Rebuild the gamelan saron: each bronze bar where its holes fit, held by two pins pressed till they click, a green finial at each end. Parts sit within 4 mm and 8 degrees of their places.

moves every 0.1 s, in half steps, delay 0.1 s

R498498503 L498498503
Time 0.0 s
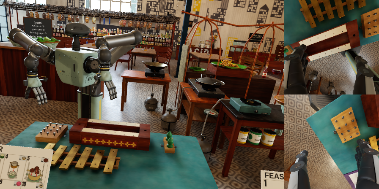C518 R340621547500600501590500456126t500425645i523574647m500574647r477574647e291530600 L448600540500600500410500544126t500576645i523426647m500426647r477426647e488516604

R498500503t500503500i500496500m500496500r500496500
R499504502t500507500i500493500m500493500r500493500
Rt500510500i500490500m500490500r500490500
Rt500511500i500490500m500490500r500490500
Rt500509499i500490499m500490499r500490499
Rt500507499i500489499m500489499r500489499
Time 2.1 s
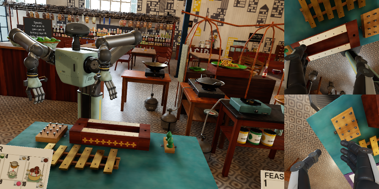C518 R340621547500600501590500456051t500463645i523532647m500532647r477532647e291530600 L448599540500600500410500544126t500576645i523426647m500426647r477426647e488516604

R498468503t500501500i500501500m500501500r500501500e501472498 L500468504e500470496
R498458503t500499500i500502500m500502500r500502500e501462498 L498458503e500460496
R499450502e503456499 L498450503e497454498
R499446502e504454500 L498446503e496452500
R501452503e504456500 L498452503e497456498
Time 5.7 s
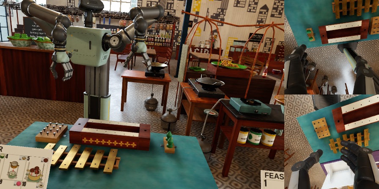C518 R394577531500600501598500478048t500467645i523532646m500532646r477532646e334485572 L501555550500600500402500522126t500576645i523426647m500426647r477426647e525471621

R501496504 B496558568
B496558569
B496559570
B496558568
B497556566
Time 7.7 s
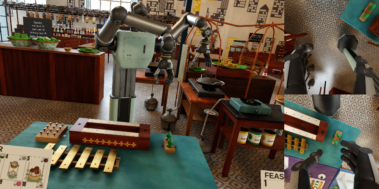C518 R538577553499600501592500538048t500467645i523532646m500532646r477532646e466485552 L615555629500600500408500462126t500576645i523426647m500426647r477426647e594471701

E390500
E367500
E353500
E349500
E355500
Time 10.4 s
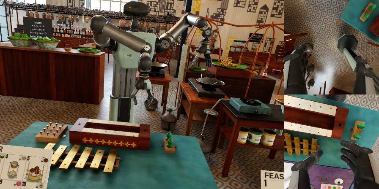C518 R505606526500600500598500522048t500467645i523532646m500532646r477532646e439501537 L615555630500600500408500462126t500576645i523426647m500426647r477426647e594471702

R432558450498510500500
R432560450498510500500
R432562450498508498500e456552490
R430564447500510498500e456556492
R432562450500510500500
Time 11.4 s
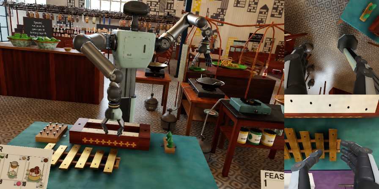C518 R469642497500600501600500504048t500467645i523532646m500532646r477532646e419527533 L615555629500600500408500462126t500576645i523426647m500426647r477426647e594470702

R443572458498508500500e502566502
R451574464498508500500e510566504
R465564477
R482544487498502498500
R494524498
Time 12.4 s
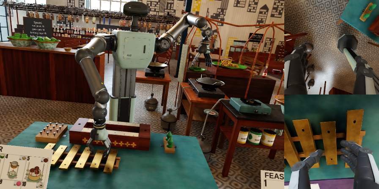C518 R454665486500600500600500497048t500467645i523532646m500532646r477532646e421545534 L615555630500600500408500462126t500576645i523426647m500426647r477426647e594471702

hold
R502498504
hold
hold
R500498502
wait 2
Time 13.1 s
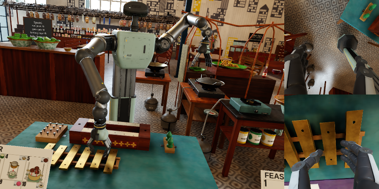C518 R455665486500600500600500497048t500467645i523532646m500532646r477532646e421545534 L615555629500600500408500462126t500576645i523426647m500426647r477426647e594471702

R494518498
R488536496
R490538498e520542507
R496530498e516536509
R498516502
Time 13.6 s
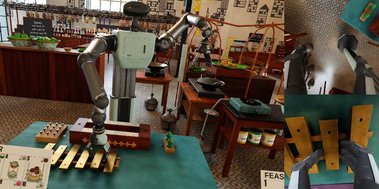C518 R454672485500600500600500496048t500467645i523532646m500532646r477532646e424550535 L615555629500600500408500462126t500576645i523426647m500426647r477426647e594471702

hold
hold
Rt500501500i500499500m500498500r500498500
Rt500505500i500495500m500495500r500495500
Rt500508500i500492500m500492500r500492500
Rt500511500i500489500m500489500r500489500
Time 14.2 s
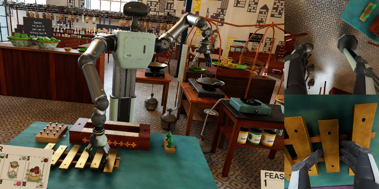C518 R454673485500600500600500497046t500467645i523531646m500531646r477531646e425553536 L615555629500600500408500462126t500576645i523426647m500426647r477426647e594471702

Rt500501500i500499500m500500501r500500501
Rt500511497i500497499m500496499r500496499
Rt500524491i500491496m500490496r500490496
R498500502t500532486i500485495m500485494r500484494
Rt500530487m500485495r500485495
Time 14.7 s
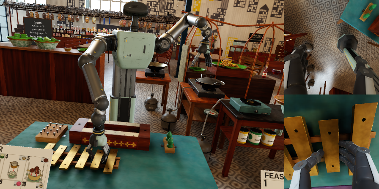C518 R453673485500600500600500497037t500472645i523526646m500526646r477526646e425553536 L615555629500600500408500462126t500576645i523426647m500426647r477426647e594471702

Rt500531487i500483496m500483495r500483495
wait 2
R498474504
R498448508
R489426522
R480412545
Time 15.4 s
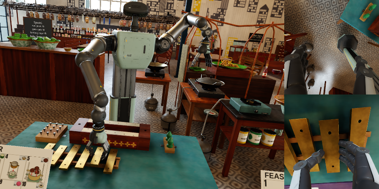C518 R453667486500600500600500497036t500473644i523526647m500526646r477526646e421549535 L615555629500600500408500462126t500576645i523426647m500426647r477426647e594471702

R470422569
R465438585e413452521
R461456593e419464527
R463464595e427476529
R463472597
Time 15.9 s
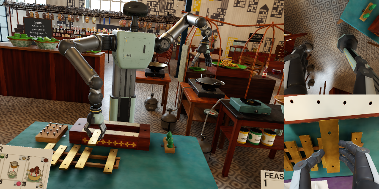C518 R444651506501600499600499497036t500473644i523526647m500526646r477526646e397535539 L615555630500600500408500462126t500576645i523426647m500426647r477426647e594471702

R460476599
R460482599
R460486599
R458492601
R461498597
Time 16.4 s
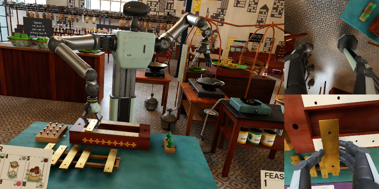C518 R433647533501600499600499497036t500473644i523526647m500526646r477526646e376533552 L615555629500600500408500462126t500576645i523426647m500426647r477426647e594471702

R469508579
R480516553
R491518528
R498516510
R500510502
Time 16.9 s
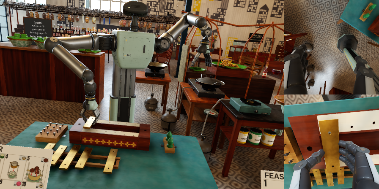C518 R427651548501600500600499497036t500473644i523526647m500526646r477526646e367535560 L615555629500600500408500462126t500576645i523426647m500426647r477426647e594471701

hold
hold
hold
hold
R502496502502500500500
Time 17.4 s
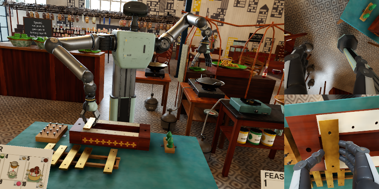C518 R427652548501600500600499497036t500473644i523526647m500526646r477526646e368536560 L615555629500600500408500462126t500576645i523426647m500426647r477426647e594471701

R504500502
R502502502502500500500
R500508502t500523492i500487496m500487497r500487497
Rt500508498i500495499m500495499r500495499
R500498504t500499500i500501500m500501500r500501500
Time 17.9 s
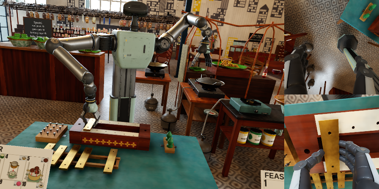C518 R428654548501600502600499497036t500472644i523526647m500526646r477526646e369537559 L615555629500600500408500462126t500576645i523426647m500426647r477426647e594471701

hold
Ri500501500m500501500r500501500
Rt500500499i500501500m500501500r500501500
Rt500498500i500503500m500503500r500503500
Rt500496500i500504500m500504500r500504500
hold
Rt500498500i500503500
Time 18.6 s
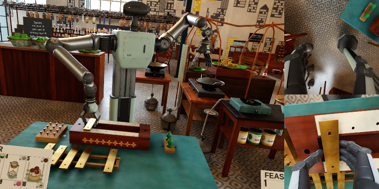C518 R428654549501600502600499497045t500468644i523530647m500530647r477531646e369537559 L615555629500600500408500462126t500576645i523426647m500426647r477426647e594471701

hold
hold
R496476496
R491456486
R476460457
R463474425t500499501m500501500
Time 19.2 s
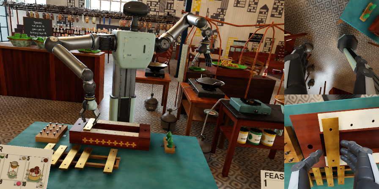C518 R426648546501600502600499497047t500467644i523532647m500532647r477532646e367535560 L615555629500600500408500462126t500576645i523426647m500426647r477426647e594471701

R455490410
R453502406498500500500r500501500
R453510406
R453512408
R455516410
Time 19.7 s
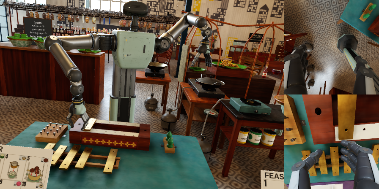C518 R414648520501600501600499497049t500466645i523532647m500532647r477532646e367534560 L615555629500600500408500462126t500576645i523426647m500426647r477426647e594471701

R455522410e539506461
R455528412498500502500
R457534412
R461546421
R464552431
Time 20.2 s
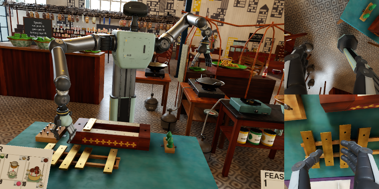C518 R402657495501600501600499497049t500466645i523532647m500532647r477532646e378537550 L615555629500600500408500462126t500576645i523426647m500426647r477426647e594471701

R478550457
R489544480
R496524496
hold
hold
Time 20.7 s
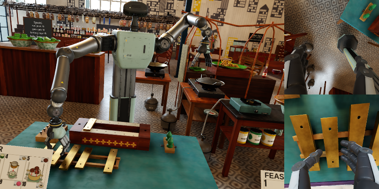C518 R398668486500600501600500497049t500466645i523532647m500532647r477532646e391547544 L615555629500600500408500462126t500576645i523426647m500426647r477426647e594471702

R500496502498500500500
hold
hold
R500510502
R500522504500498500500
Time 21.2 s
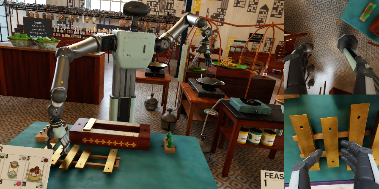C518 R398668486500600500600500497049t500466645i523532647m500532647r477532646e391547544 L615555629500600500408500462126t500576645i523426647m500426647r477426647e594471701

R502526504
R500522504
hold
R500502502
hold
